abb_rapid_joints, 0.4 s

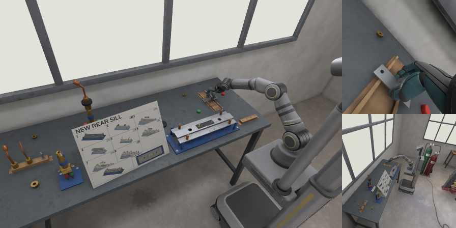R joints 4 49 17 72 -36 28 33, 666 66 19, 0 0 -100, 100 -5 0, 27, tips 13 18 104, 20 57 105, 6 57 105. Torso joints 455. Base. Camera -245 948 960, 63 -39 -67, -47 -88 7
MoveAbsJ [4.0,48.6,17.0,71.6,-36.3,27.9,33.4], vmax, fine, tool0;
g_MoveTo 27.0;
Set_thumb [13.1,17.6,104.3];
Set_index [20.0,57.4,105.0];
Set_middle [5.8,57.1,105.2];
Set_torso [454.9];
Set_base [0.0,0.0,0.0];

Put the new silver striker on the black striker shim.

MoveAbsJ [6.2,46.0,22.5,69.2,-36.8,33.9,31.1], vmax, fine, tool0;
g_MoveTo 12.4;
Set_thumb [14.0,34.4,100.3];
Set_index [19.1,50.3,103.1];
Set_middle [5.3,49.0,102.4];
Set_base [0.1,0.0,0.0];
